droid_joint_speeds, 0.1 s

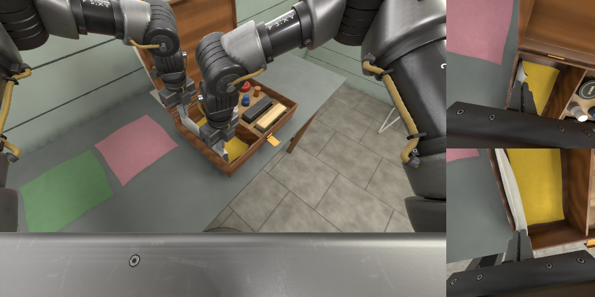R joints 110 -4 -112 107 -62 13 154, 426 10 125, 0 0 -100, 71 -70 0, 2. L joints 110 14 -120 92 -65 19 -148, 560 143 135, 0 0 -100, 71 -70 0, 2. Torso joints 702. Base. Head 0 57. Camera 120 0 584, 54 0 -84, 0 -100 0

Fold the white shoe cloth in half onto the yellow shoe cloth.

[-0.07, -0.02, -0.04, -0.03, 0.01, -0.06, -0.02, 0.99, -0.06, -0.03, -0.02, -0.07, 0.03, -0.03, -0.03, 0.98, 0.000, 0.000, 0.000, 0.00, 0.00, 0.00]
